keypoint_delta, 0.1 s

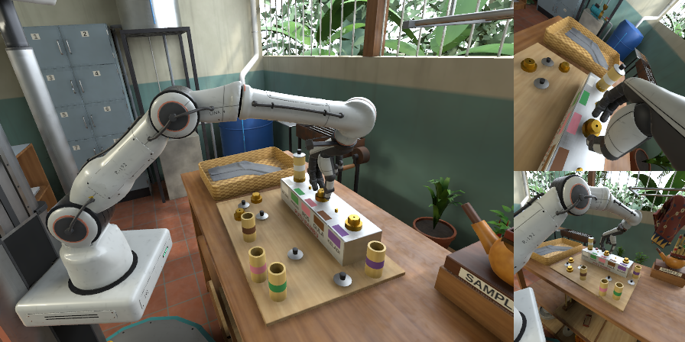R 179 430 772, 2 100 0, -21 0 98, 39, tips 21 36 177, 34 96 178, 9 97 178, -14 57 94, -31 56 85. Base. Camera 568, -3 42 91, 100 7 0

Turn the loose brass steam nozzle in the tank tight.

R502501500508501509484501491t499500500m500500500r500500500l500500500 B500500500
